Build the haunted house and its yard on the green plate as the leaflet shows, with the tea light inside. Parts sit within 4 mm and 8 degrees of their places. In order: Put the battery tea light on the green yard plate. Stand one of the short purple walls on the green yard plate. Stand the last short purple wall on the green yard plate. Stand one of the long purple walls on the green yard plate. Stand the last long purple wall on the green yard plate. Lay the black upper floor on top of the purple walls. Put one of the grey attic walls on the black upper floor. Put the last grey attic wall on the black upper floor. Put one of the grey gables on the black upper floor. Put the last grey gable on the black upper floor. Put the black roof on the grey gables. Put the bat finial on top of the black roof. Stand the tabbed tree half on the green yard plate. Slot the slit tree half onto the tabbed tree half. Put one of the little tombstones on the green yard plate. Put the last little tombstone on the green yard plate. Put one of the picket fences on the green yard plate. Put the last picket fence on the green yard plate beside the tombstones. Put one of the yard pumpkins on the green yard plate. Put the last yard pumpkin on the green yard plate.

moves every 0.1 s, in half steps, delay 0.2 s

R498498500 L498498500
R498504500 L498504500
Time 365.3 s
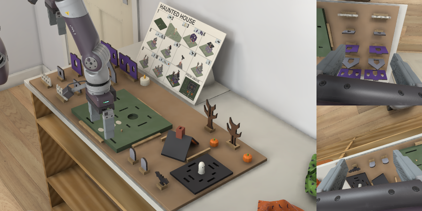C533 R453724564500600500452500588094e421605572 L397712718500600500453500588094e365597698

R498518500e502520500 L498518500e502520502
R498532500e500534500 L496534500e500536500
R498538500e496540500 L496540500e498542498
R498530500e496534500 L498530500e498534498
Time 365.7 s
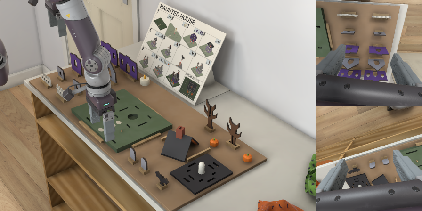C533 R453727564500600500452499588094e422606572 L397715718500600500453500588094e366598698

R496516500 L498516500e498520498
hold
hold
hold
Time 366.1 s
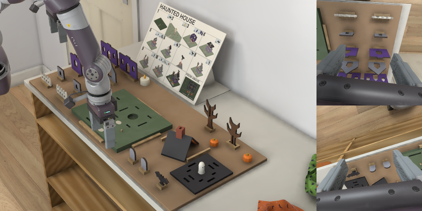C533 R453732564500600500452500588094e421613572 L397721718500600500453500588094e365605698

hold
hold
B505496504
B517487513
B530477523
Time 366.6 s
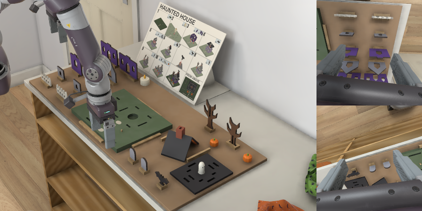C533 R453732564500600500452500588094e421613572 L397721718500600500453500588094e365605698

B539471530
B543468533
B541470531
B532476525
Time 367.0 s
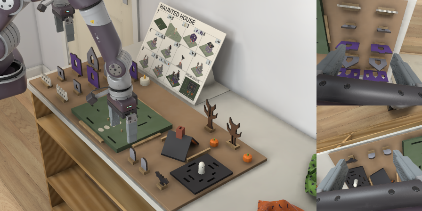C533 R472732570500600500446500584094e437613575 L406721720500600500447500585094e374605698

B519486515
hold
hold
hold
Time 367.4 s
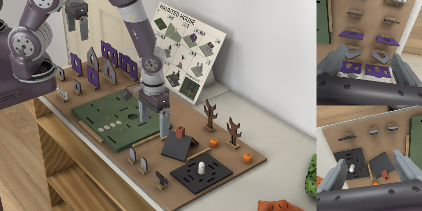C533 R491733577499600500441499581094e456613581 L415721722500600500442499581094e385605699

hold
hold
hold
hold
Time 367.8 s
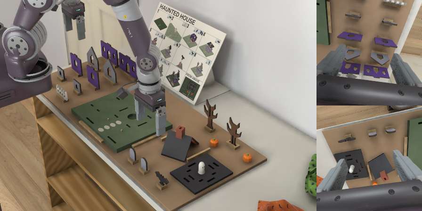C533 R489732577500600500441500581094e457613581 L413721722500600500442500581094e385605699

hold
hold
hold
R512508499500500500460 L516506499500502500468
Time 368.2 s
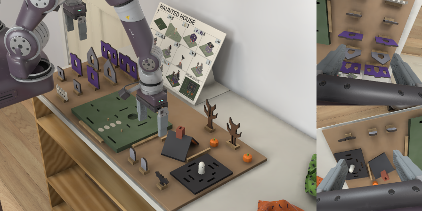C533 R489732577500600500441500581094e457613581 L414721722500600500442500581094e385605699

R532522497500500500460 L538516497502506500500
R560540493500500500464 L572530496504514498500
R583556489 L600540494504520496500
R597568486 L618548492505528494500
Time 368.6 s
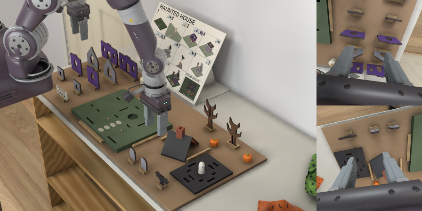C533 R494735577499600500441499581045e459616581 L419723722500600501444499583062e388607699

R603572485 L624550490505532492500
R601570485 L626552489507536491500
R593564488500498496500 L628552491507538489500
R570546492 L624556492505538490500
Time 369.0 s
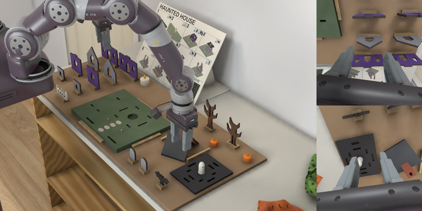C533 R514750574498600501441498581044e471634579 L444733720504600504462498592062e402620698

R544528494 L620560492505536490500
R520510498 L606572493503530490500
R504502500 L586580493503526490500
L552570496503518492500
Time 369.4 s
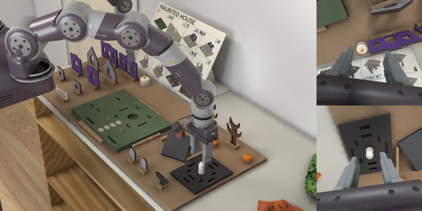C533 R528759573499600501440499580044e477652578 L470745718510599506487495599062e414640695

L524550498501510494500
L506524501
hold
hold
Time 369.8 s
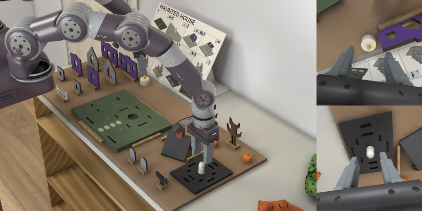C533 R528759573500600501440500580044e477653578 L480758717514599506498495600062e419660694

hold
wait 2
R496494500 L496498500
hold
L496496500
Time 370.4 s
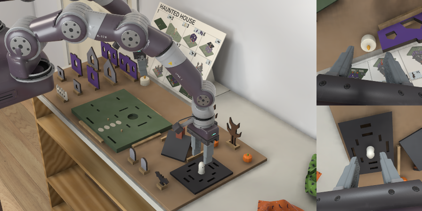C533 R528759573500600501440500580044e477653578 L480759717515599506498495600062e419661694

L496496500
hold
hold
L500508500
L504520500
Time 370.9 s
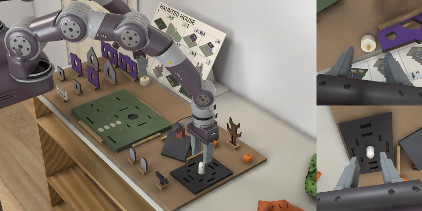C533 R528759573500600501440500580044e477653578 L480758717515599506498495600062e419661694

L502540500
L500550500
L498546500
L496532500502502498500
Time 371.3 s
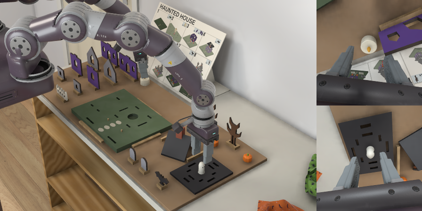C533 R528759573500600501440500580044e477653578 L481763717515599506497495600062e419667694

L496514500
hold
hold
L496498500500500500471
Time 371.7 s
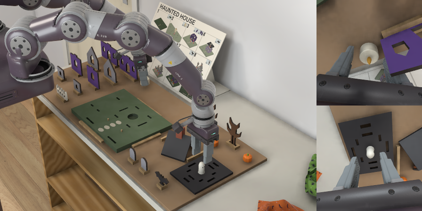C533 R528759573500600501440500580044e477653578 L481770717515599506498494600062e418675694

hold
hold
hold
L498494500
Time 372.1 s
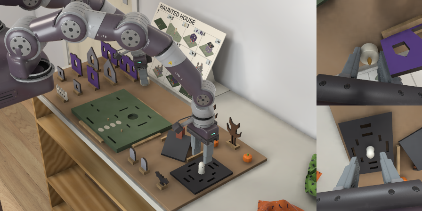C533 R528759573500600501440500580044e477653578 L481770718515599506498494600037e418675694

L498482500500500500494
L498466498
L496454494500502500500
L493450487500504500500
L490460457498510500500
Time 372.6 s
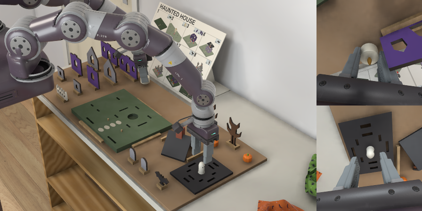C533 R528759573500600501440500580044e477653578 L481767717515599506498494600036e419671694

L485476421498516500500
L481490393500520500500
L480496377500526500500
L477498373500530502500
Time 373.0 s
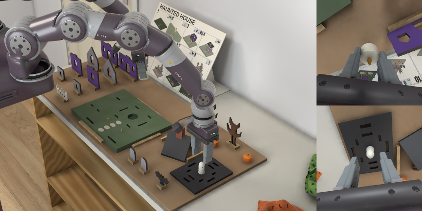C533 R528759573500600501440500580044e477653578 L480760709516599505505494600036e420658690

L477498371500530502500
L477498371498530500500
L477498371498530500500
L480498377498526500500
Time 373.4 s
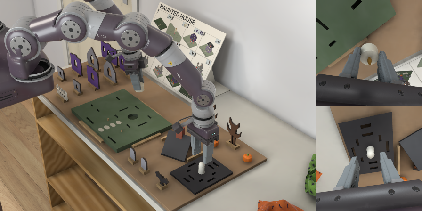C533 R528759573500600501440500580044e477653578 L476760683516599503524493597036e421651676

L480500387498522500500
L485504413498514500500
L489510443498508500500
L494518472498504500500
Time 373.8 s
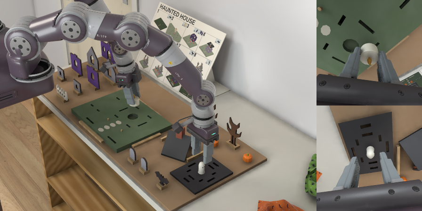C533 R528759573500600501440500580044e477653578 L472760658517599500542493591036e421648661

L497522492498502500500
L498516500
L498506500
hold
